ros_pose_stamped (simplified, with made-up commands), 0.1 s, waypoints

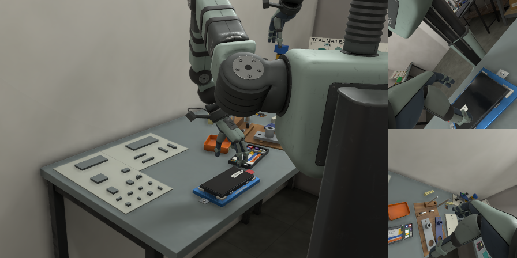R 562 12 402, 0 0 -100, 100 0 0, 81, tips 13 -10 103, 18 89 104, 3 90 105, -11 90 102. L 359 167 98, 0 0 -100, 72 69 0, 70, tips 13 2 104, 20 -80 105, 5 -81 105, -8 -34 56. Base. Camera -673 388 618, 92 -10 -38, -9 -99 5
right_pose: {position: {x: 0.5618, y: 0.0116, z: 0.4025}, orientation: {x: 0.707, y: 0.707, z: -0.001, w: 0.000}}
right_gripper: {position: 0.0806}
right_thumb: {thumb_x: 0.0125, thumb_y: -0.0103, thumb_z: 0.1033}
right_index: {index_x: 0.0178, index_y: 0.0890, index_z: 0.1043}
right_middle: {middle_x: 0.0033, middle_y: 0.0896, middle_z: 0.1053}
right_ring: {ring_x: -0.0106, ring_y: 0.0899, ring_z: 0.1022}
left_pose: {position: {x: 0.3595, y: 0.1669, z: 0.0980}, orientation: {x: -0.391, y: -0.920, z: 0.001, w: 0.001}}
left_gripper: {position: 0.0699}
left_thumb: {thumb_x: 0.0127, thumb_y: 0.0018, thumb_z: 0.1044}
left_index: {index_x: 0.0198, index_y: -0.0804, index_z: 0.1053}
left_middle: {middle_x: 0.0054, middle_y: -0.0811, middle_z: 0.1049}
left_ring: {ring_x: -0.0083, ring_y: -0.0337, ring_z: 0.0558}
base: {forward: 0.0000, left: 0.0000, turn_left: 0.000}

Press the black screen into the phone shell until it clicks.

finished: true
